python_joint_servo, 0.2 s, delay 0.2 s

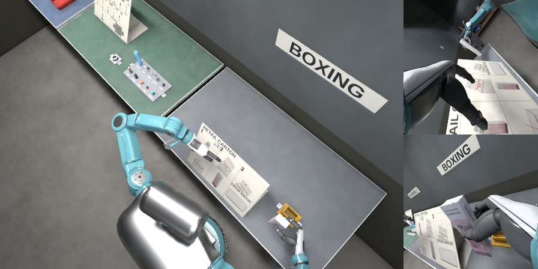R joints -24 62 36 127 123 -45 24, 396 -260 1028, -4 94 -34, 100 5 1, 24, tips 15 27 124, 21 65 125, 4 65 125. L joints 79 71 -47 137 106 -60 -20, 380 160 1055, 23 -17 -96, -15 97 -21, 96, tips 7 19 120, 22 -75 126, 5 -110 125. Torso joints 249. Base. Camera 171 -191 2217, 21 35 -91, 73 -68 -9
right.servo_j([-0.413, 1.087, 0.625, 2.217, 2.141, -0.778, 0.422])
right.gripper.move(0.024)
right.move_thumb(0.015, 0.027, 0.124)
right.move_index(0.021, 0.065, 0.125)
right.move_middle(0.004, 0.065, 0.125)
left.servo_j([1.376, 1.245, -0.829, 2.383, 1.847, -1.049, -0.343])
left.gripper.move(0.096)
left.move_thumb(0.007, 0.019, 0.120)
left.move_index(0.022, -0.075, 0.126)
left.move_middle(0.005, -0.110, 0.125)
torso.move(0.249)
base.move(0.000, 0.000, 0.000)

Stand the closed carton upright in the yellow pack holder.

right.servo_j([0.097, 1.211, 0.035, 1.907, 2.257, -0.701, 0.236])
right.gripper.move(0.008)
right.move_thumb(0.016, 0.035, 0.122)
right.move_index(0.021, 0.059, 0.123)
right.move_middle(0.004, 0.062, 0.124)
